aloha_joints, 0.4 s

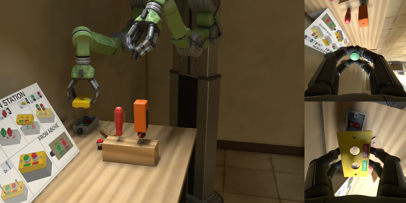R joints -20 18 46 43 133 130 17, 587 -18 152, 6 1 -100, -71 70 -3, 62, tips 18 -39 146, 18 39 146, -18 39 146, -18 -39 146. L joints 9 -20 88 75 42 -128 -39, 562 293 389, 62 16 -77, -28 96 -3, 0, tips 19 4 146, 18 -9 146, -18 -9 146, -18 6 146. Torso joints 817. Base. Camera 1309 1132 579, -66 -68 -31, -72 70 0
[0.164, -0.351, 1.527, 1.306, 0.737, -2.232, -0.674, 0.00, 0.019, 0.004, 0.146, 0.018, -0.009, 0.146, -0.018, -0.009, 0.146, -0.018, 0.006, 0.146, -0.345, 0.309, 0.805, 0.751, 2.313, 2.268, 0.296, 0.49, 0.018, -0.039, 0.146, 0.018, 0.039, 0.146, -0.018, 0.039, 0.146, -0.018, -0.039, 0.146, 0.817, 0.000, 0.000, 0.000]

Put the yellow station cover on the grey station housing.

[0.165, -0.353, 1.529, 1.307, 0.738, -2.233, -0.673, 0.00, 0.019, -0.003, 0.142, 0.018, 0.002, 0.141, -0.018, 0.003, 0.140, -0.018, -0.006, 0.140, -0.305, 0.414, 0.718, 0.688, 2.306, 2.290, 0.452, 0.37, 0.018, -0.016, 0.141, 0.018, 0.005, 0.137, -0.018, 0.005, 0.137, -0.018, -0.004, 0.137, 0.817, 0.000, 0.000, 0.000]
